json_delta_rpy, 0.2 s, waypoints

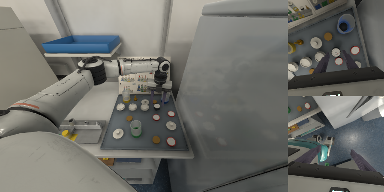R 161 -243 1179, 0 0 -100, 0 -100 0, 128. L 572 205 935, 0 0 -100, 32 -95 0, 57. Base. Head 31 40. Camera 142 44 1376, 65 40 -64, 52 -85 0

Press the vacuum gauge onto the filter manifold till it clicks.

{"right": {"position": {"x": 0.0, "y": 0.6, "z": -0.1}}, "left": {"position": {"x": -0.3, "y": 0.8, "z": -22.6}, "rotation": {"roll": 0.2, "pitch": 0.0, "yaw": 0.5}}, "base": {"forward": -0.1, "left": 0.0, "turn_left": 0.0}, "head": {"pan": -0.4, "tilt": 0.0}}
